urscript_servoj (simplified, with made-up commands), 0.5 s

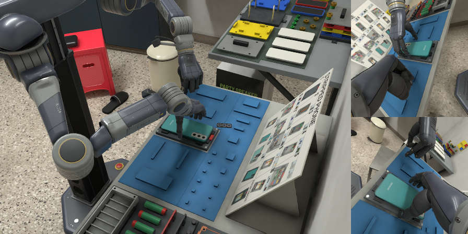R joints 28 66 -89 91 85 -58 -33, 419 37 37, 0 1 -100, -1 100 1, 87, tips 15 -4 124, 21 98 125, 4 97 125, -13 98 122, -28 98 106. L joints 88 72 -110 126 72 -46 -4, 349 172 54, -3 -10 -99, -71 70 -5, 0, tips 21 -44 81, 17 -48 125, 6 -44 74, -10 -40 66, -22 -39 60. Torso joints 586. Base. Camera 798 -706 834, -36 64 -67, 89 46 -5
right: servoj([0.4820, 1.1452, -1.5561, 1.5868, 1.4862, -1.0206, -0.5762])
right: rq_move(24)
right: set_thumb([0.015, -0.004, 0.124])
right: set_index([0.021, 0.098, 0.125])
right: set_middle([0.004, 0.097, 0.125])
right: set_ring([-0.013, 0.098, 0.122])
right: set_little([-0.028, 0.098, 0.106])
left: servoj([1.5280, 1.2568, -1.9134, 2.1976, 1.2491, -0.7979, -0.0678])
left: rq_move(255)
left: set_thumb([0.021, -0.044, 0.081])
left: set_index([0.017, -0.048, 0.125])
left: set_middle([0.006, -0.044, 0.074])
left: set_ring([-0.010, -0.040, 0.066])
left: set_little([-0.022, -0.039, 0.060])
set_torso([0.586])
set_base([0.000, 0.000, 0.0000])

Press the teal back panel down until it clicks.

right: servoj([0.4775, 1.1744, -1.5238, 1.6087, 1.5014, -1.0527, -0.5478])
right: set_ring([-0.013, 0.097, 0.122])
left: set_middle([0.006, -0.043, 0.075])
left: set_ring([-0.010, -0.041, 0.066])
left: set_little([-0.022, -0.038, 0.060])
set_base([0.000, 0.000, -0.0002])
